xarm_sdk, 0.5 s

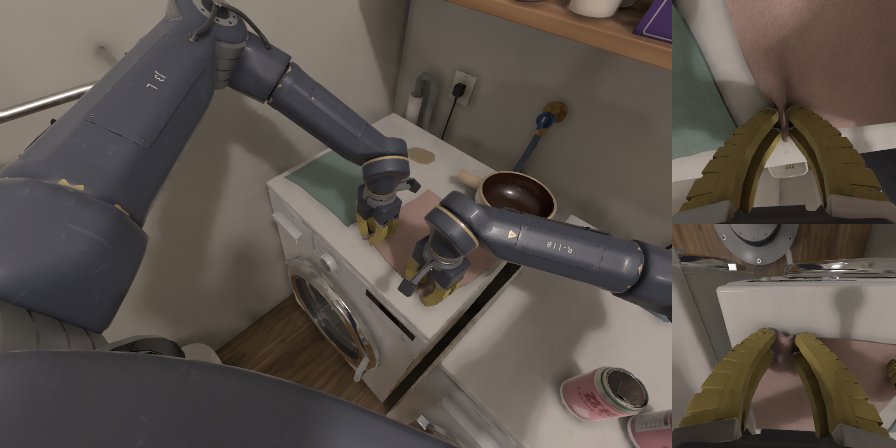R 440 -46 8, 0 0 -100, 57 83 0, 24. L 543 102 6, 0 0 -100, -57 -82 0, 9. Head 21 52. Camera 90 27 628, 58 22 -79, 36 -93 0
right.set_servo_cartesian([440.1, -45.5, 8.4, 179.9, 0.0, 145.6])
right.set_gripper_position(183)
left.set_servo_cartesian([542.8, 102.2, 6.3, -179.9, -0.2, -34.9])
left.set_gripper_position(71)
head.move(21.1, 52.0)

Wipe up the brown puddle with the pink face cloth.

right.set_servo_cartesian([443.6, -41.4, 6.1, 179.8, -0.1, 145.6])
right.set_gripper_position(52)
left.set_servo_cartesian([539.9, 98.6, 1.5, -179.8, 0.0, -34.6])
left.set_gripper_position(33)
